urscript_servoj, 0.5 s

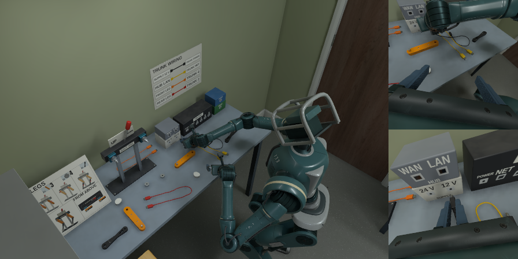R joints 71 16 -83 68 -161 74 85, 692 -139 54, 74 -32 -60, -39 -92 0, 12. L joints 35 35 -36 134 -124 78 2, 400 41 146, 40 -65 -64, -88 -46 -8, 110. Torso joints 294. Base. Camera 114 1048 1443, 28 -66 -70, -92 -38 -1
servoj([1.2415, 0.2761, -1.4539, 1.1793, -2.8081, 1.2986, 1.4921]) # right
rq_move(228) # right
servoj([0.6078, 0.6130, -0.6220, 2.3474, -2.1663, 1.3596, 0.0408]) # left
rq_move(0) # left
set_torso([0.294])
set_base([0.000, 0.000, 0.0000])

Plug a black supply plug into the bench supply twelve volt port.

servoj([1.2514, 0.2637, -1.4778, 1.1324, -2.7938, 1.2604, 1.4940]) # right
rq_move(255) # right
servoj([0.6065, 0.6137, -0.6220, 2.3467, -2.1660, 1.3581, 0.0396]) # left
set_base([0.000, 0.000, 0.0001])
